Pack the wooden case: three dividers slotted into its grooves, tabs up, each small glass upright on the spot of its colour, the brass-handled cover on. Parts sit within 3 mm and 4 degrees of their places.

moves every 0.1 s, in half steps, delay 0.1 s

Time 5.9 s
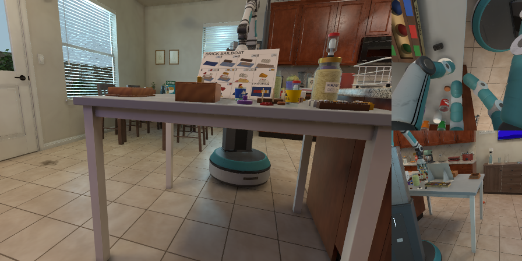C512 R577460631500600500594500535020t500482646i611464631m511514646r489514646l389464631e607331702

B473442528
B473442528
B473442528
B473443527
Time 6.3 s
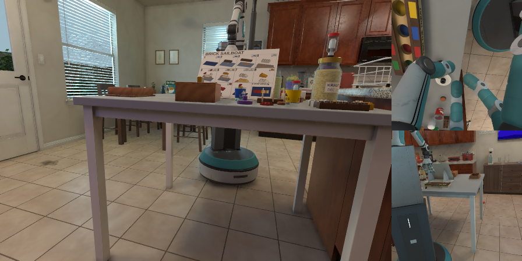C512 R559460635500600500590500543020t500482646i611464631m511514646r489514646l389464631e583331709

B473444527
B474445526
B475446526
B476447525
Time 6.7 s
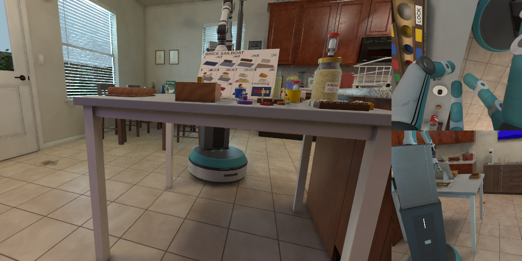C512 R539460638500600500586500551020t500482646i611464631m511514646r489514646l389464631e553331714

B476449525
B477451523
B478454522
B479456521
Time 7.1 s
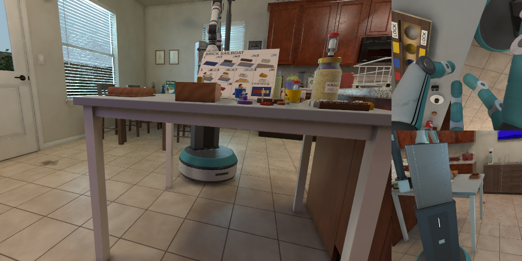C512 R525460639500600500582500557020t500482646i611464631m511514646r489514646l389464631e537331716

B480458520
B481461519
B483464518
B484467516
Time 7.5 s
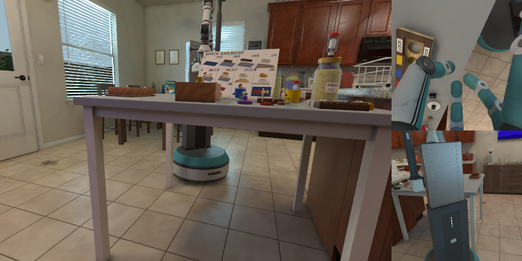C512 R511460639500600500579500562020t500482646i611464631m511514646r489514646l389464631e519331716

B486470514
B487474513
B489477511
B490481509
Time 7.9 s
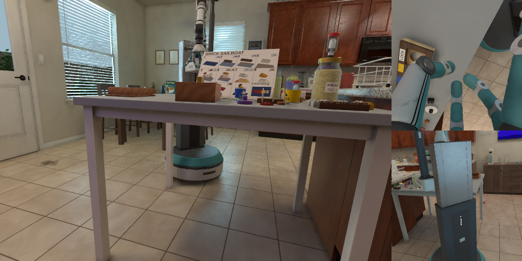C512 R502460639500600500576500565020t500482646i611464631m511514646r489514646l389464631e506331716

B492484508
B494488506
B496491504
B498495502
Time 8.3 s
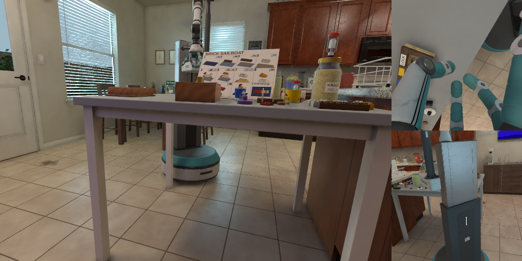C512 R496460639500600500574500567020t500482646i611464631m511514646r489514646l389464631e498331716

hold
B500500500
B499499501
B499498501
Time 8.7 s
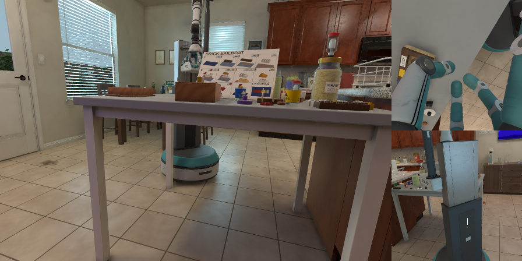C512 R496460638500600500574500567020t500482646i611464631m511514646r489514646l389464631e497331716

B498496502
B498496502
B497495502
B497495502
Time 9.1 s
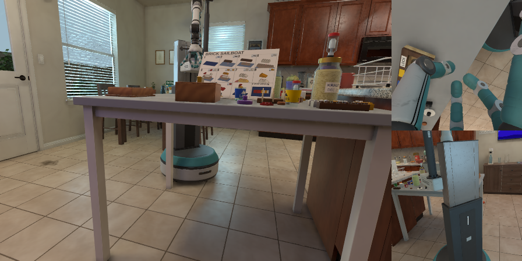C512 R495460638500600500574500568020t500482646i611464631m511514646r489514646l389464631e496331716

B497494503
B497493504
B497492504
B496492504
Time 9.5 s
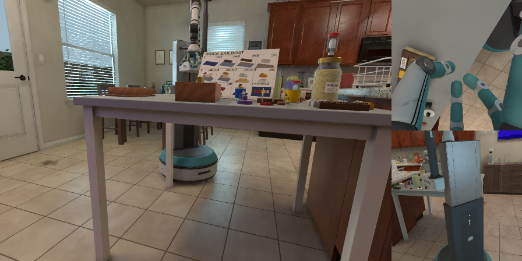C512 R493460638500600500573500568020t500482646i611464631m511514646r489514646l389464631e493331716

B496492504
B496492504
B496491504
B495491504
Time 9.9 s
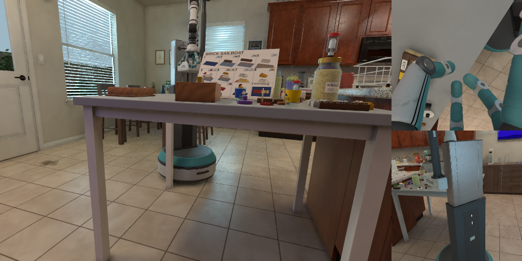C512 R490460638500600500572500569020t500482646i611464631m511514646r489514646l389464631e490331715

B495490504
B495490505
B495490505
B495491505
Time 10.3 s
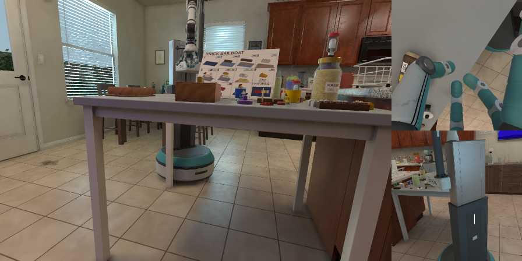C512 R487460638500600500571500570020t500482646i611464631m511514646r489514646l389464631e486331715

B496491504
B496491504
B495491505
B495491505
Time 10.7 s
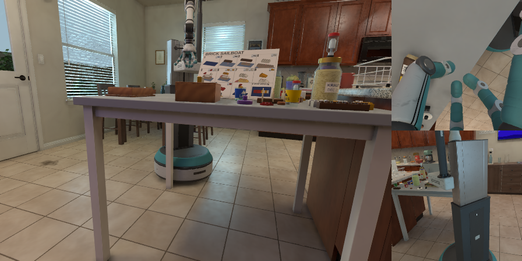C512 R484460637500600500570500571020t500482646i611464631m511514646r489514646l389464631e482331714

B496491504
B496492503
B496493503
B497493503
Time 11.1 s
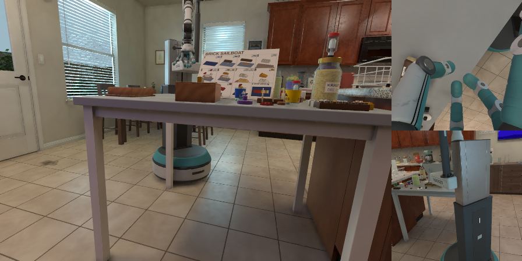C512 R481460637500600500569500572020t500482646i611464631m511514646r489514646l389464631e477331714

B497494503
B497495503
B498495503
B498496502
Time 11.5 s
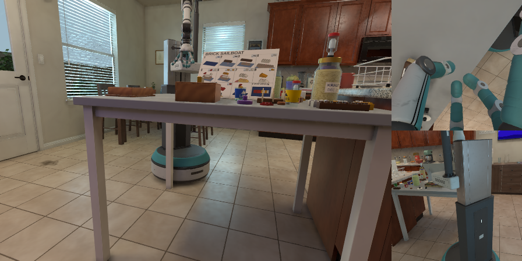C512 R479460636500600500569500573020t500482646i611464631m511514646r489514646l389464631e475331714

B498497501
B499498501
B500498501
hold
